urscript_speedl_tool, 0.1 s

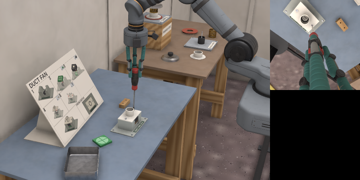R 12 731 1600, 0 100 0, -90 0 44, 31. Base. Camera 1792, 1 45 89, 100 -2 0

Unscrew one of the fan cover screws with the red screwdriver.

speedl(in_tool([0.004, 0.005, 0.000, 0.01, -0.01, -2.23]), a=5)
rq_move(255)
set_base([0.000, 0.000, 0.00])
